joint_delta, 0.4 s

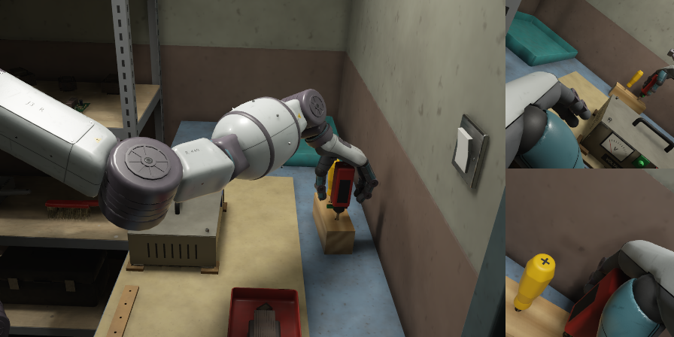R joints 63 45 -51 76 33 -69 56, 853 -439 948, 1 0 -100, 87 -50 1, 70, tips 21 13 153, 33 103 155, 9 103 155. L joints -11 32 -14 130 54 -31 43, 417 44 936, 7 -92 -39, -100 -7 0, 105, tips 21 5 153, 30 -121 155, 6 -121 154. Torso joints 553. Base. Camera 76 -1203 1549, 50 74 -45, 84 -54 3

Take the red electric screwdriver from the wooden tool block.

R500500500500500500500487t500507500i500493500m500493500 Lt500500500m500500500 B500500500
